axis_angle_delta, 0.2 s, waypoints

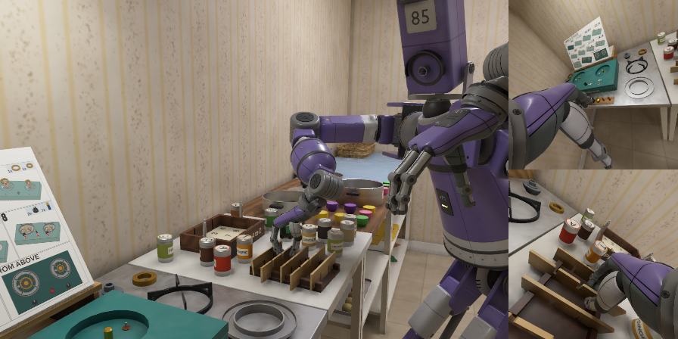R 473 -46 882, 0 0 -100, 78 -63 0, 20, tips 15 29 124, 24 64 125, 6 64 125, -10 40 66. L 370 442 1146, 0 0 -100, -100 0 0, 96, tips 15 12 123, 21 -106 124, 4 -106 125, -13 -107 122. Base. Camera 702 954 1292, -14 -98 -17, -99 14 -1

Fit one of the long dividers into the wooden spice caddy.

right position: 0.0 0.0 0.0; gripper: 0.9; thumb: 0.0 0.6 0.0; index: 0.0 -0.5 0.0; middle: 0.0 -0.5 0.0; ring: 0.0 0.0 -0.1
left position: 0.0 0.0 0.0
base: 0.0 0.0 0.0
